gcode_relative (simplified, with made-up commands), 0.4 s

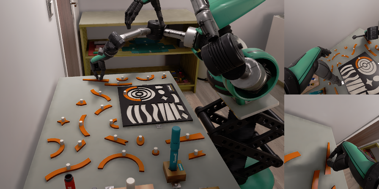R 685 -158 23, 1 1 -100, 82 -57 0, 1, tips 15 33 124, 16 55 126, 6 44 66, -10 40 59, -21 40 53. L 497 131 344, 0 0 -100, -100 0 0, 96, tips 15 12 123, 21 -106 124, 4 -106 125, -13 -107 122, -28 -104 102. Base. Camera 628 999 550, -12 -87 -48, -99 14 0

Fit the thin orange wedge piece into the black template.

T1 G91 G1 X-12.1 Y15.9 Z35.8 A0.0 B0.0 C5.0 S0.0
T1 M100 (ring) 0.2 1.5 -1.2
T1 M100 (little) -0.6 1.6 -1.2
